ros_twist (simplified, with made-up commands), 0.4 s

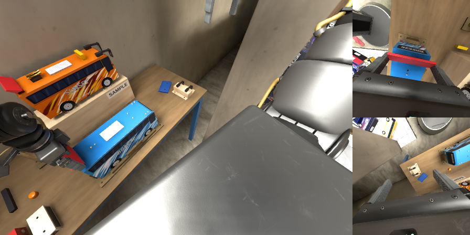R 425 -470 474, 0 0 -100, 0 100 0, 110. L 431 153 198, 0 0 -100, 97 25 0, 107. Base. Camera 107 -44 630, 45 -34 -83, -61 -79 0

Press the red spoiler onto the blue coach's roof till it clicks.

right_twist: {linear: {x: 0.000, y: 0.000, z: 0.000}, angular: {x: 0.00, y: 0.00, z: 0.00}}
right_gripper: {position: 0.110}
left_twist: {linear: {x: 0.000, y: 0.002, z: -0.004}, angular: {x: 0.00, y: 0.00, z: 0.00}}
left_gripper: {position: 0.097}
cmd_vel: {linear: {x: 0.000, y: 0.000}, angular: {z: 0.000}}
